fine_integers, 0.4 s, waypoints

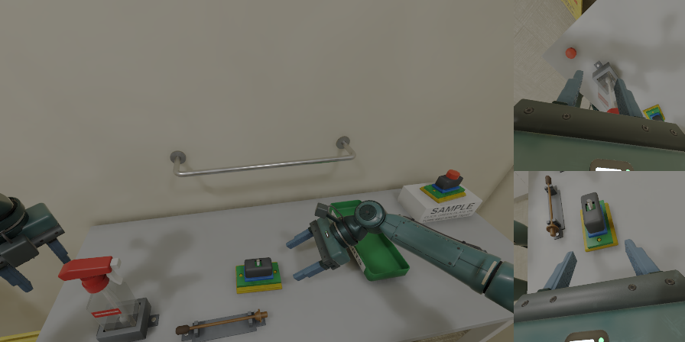R 470 -96 868, -7 76 -65, 100 9 0, 78. L 360 377 999, 2 0 -100, 76 -65 1, 51. Base. Head 0 37. Camera 116 0 1404, 80 0 -60, 0 -100 0
47049,-9599,86811,-16174,-17674,-7448,7762,36027,37663,99919,28450,13102,240,5077,0,0,0,-17,6397

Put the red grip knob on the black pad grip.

47054,-9620,86878,-16214,-17685,-7453,7762,29551,40804,91103,27395,15298,-161,5077,26,3,-4,2,6400
